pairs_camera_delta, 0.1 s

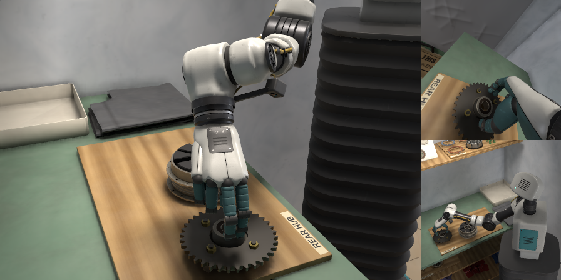R 28 113 655, 0 90 44, 14 44 -89, 64, tips 15 7 124, 24 86 125, 6 86 125, -10 40 66, -21 39 59. Base. Camera 471, 0 -90 -44

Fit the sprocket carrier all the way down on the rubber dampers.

position x=+0 y=+3 z=+1 grip=-1 thumb thumb_x=+0 thumb_y=+3 thumb_z=+0 index index_x=+0 index_y=-3 index_z=+0 middle middle_x=+0 middle_y=-2 middle_z=+0 ring ring_x=+0 ring_y=+0 ring_z=+0 little little_x=+0 little_y=+0 little_z=+0 | base forward=+0 left=+0 turn_left=+0.0
